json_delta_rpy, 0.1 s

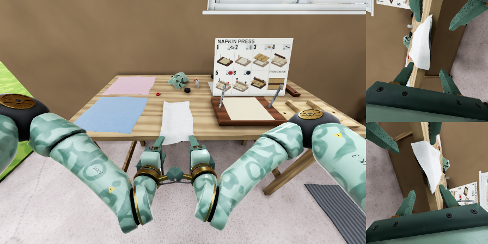R 525 -50 -6, 95 11 -28, 29 0 96, 60. L 526 59 -10, 94 -16 -30, -30 1 -95, 66. Base. Head -3 41. Camera 247 -4 360, 75 -4 -66, -5 -100 0

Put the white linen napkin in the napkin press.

{"right": {"position": {"x": 6.9, "y": 0.7, "z": 0.2}}, "left": {"position": {"x": 5.8, "y": 0.4, "z": -0.1}}}
